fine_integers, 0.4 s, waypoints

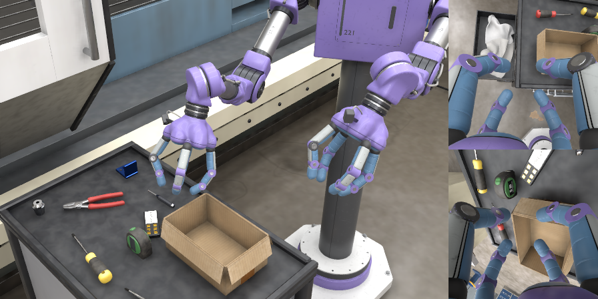R 807 -435 1058, 46 -15 -88, -12 97 -23, 63, tips 0 -41 179, 41 0 179, 0 41 179, -41 0 179. L 862 -60 1179, 48 -40 -78, 16 -83 53, 62, tips 0 41 179, 41 0 179, 0 -41 179, -41 0 179. Camera 1859 -53 1950, -79 -20 -58, -24 97 -1
80673,-43515,105774,-2388,26563,-2716,6292,0,-4123,17878,4130,-1,17869,0,4129,17870,-4134,-1,17873,86217,-6045,117914,25384,3928,5938,6233,0,4125,17854,4072,-1,17891,-2,-4068,17890,-4073,3,17891

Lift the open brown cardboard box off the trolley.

82447,-43544,96641,-2376,26551,-2721,6243,0,-4142,17925,4088,-1,17880,0,4089,17881,-4091,-1,17883,86213,-6051,117915,25383,3927,5938,6235,0,4139,17857,4101,-1,17901,-2,-4101,17901,-4101,3,17901
